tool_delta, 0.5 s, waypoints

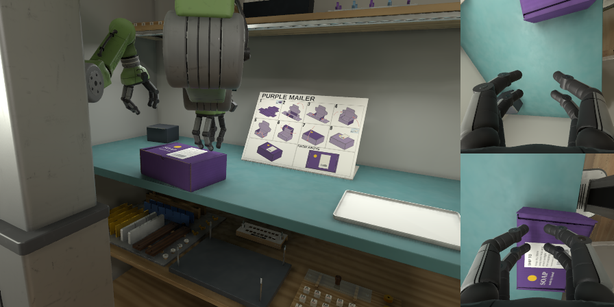R -57 203 888, 0 100 0, -51 0 -86, 24, tips 19 -21 147, 18 19 146, -18 19 147, -18 -20 147. L -313 114 1081, 16 95 27, -74 29 -60, 50, tips 19 33 146, 18 -33 147, -18 -33 147, -18 33 146. Base. Camera 320, 1 25 97, 100 -3 0

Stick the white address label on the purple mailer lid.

R473533493512501506522t500487499i500514500m500514500r500487499 L500500500t500500500i500500500m500500500r500500500 B500500500
